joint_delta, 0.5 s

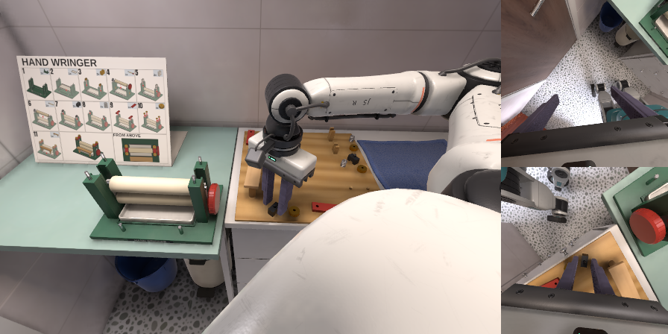R joints 91 87 -92 133 -91 89 -42, 308 -346 919, -1 0 -100, 100 -3 -1, 32. L joints -12 129 43 110 135 -98 42, 335 286 1177, 0 0 -100, 0 -100 0, 128. Torso joints 358. Base. Head -48 42. Camera 126 -62 1334, 50 -55 -67, -74 -67 0

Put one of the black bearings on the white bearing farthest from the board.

R490501494501488488500475
